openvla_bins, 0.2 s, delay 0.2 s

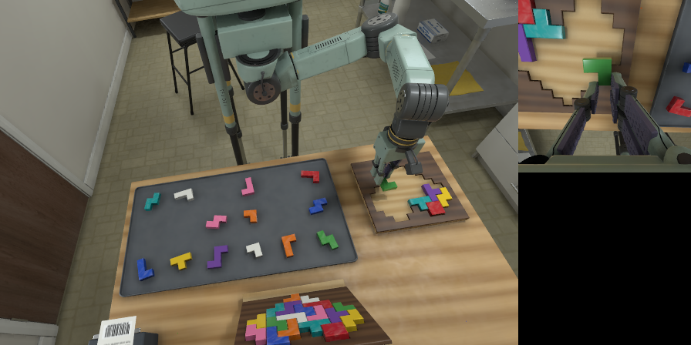R 324 3 714, 9 55 83, -98 18 -2, 16. Base. Camera 704, -10 -55 -83

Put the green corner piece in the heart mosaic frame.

168 124 133 128 130 131 18 128 128 128
